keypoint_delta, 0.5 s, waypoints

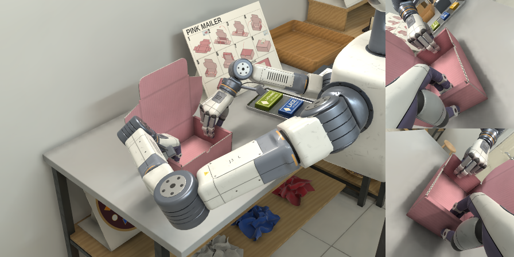R 62 927 1410, -16 98 -6, -65 -15 -74, 4, tips 17 38 123, 22 57 124, 8 57 124, -10 45 58, -22 42 51. L -70 925 1229, 4 99 13, -60 12 -79, 11, tips 15 -28 124, 22 -54 122, 6 -55 121, -10 -44 56, -22 -42 51. Base. Camera 967, 0 54 84, 100 0 0

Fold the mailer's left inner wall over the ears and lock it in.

R497512505502500493508501500t503534482i499487494m498486492r500498499l500500500 L479511483540493537524489518t505462482i499508497m499507496r500501500l500500499 B500500500
